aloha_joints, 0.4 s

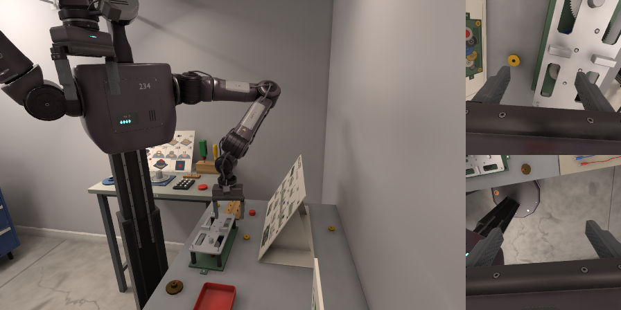R joints 170 31 -121 116 -81 65 125, 333 -137 606, 0 0 -100, 59 -81 0, 110. L joints 78 64 -122 127 -56 -29 104, 266 237 122, -1 0 -100, -67 -74 0, 86. Torso joints 936. Base. Camera 962 -231 622, -78 56 -30, 60 80 -5
[1.356, 1.117, -2.130, 2.223, -0.986, -0.507, 1.817, 0.78, 2.967, 0.542, -2.111, 2.032, -1.412, 1.139, 2.179, 1.00, 0.936, 0.000, 0.000, 0.000]

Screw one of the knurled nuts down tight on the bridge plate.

[1.299, 1.191, -2.166, 2.027, -0.811, -0.434, 1.657, 0.37, 2.965, 0.542, -2.114, 2.031, -1.411, 1.137, 2.177, 1.00, 0.937, 0.000, 0.000, 0.000]
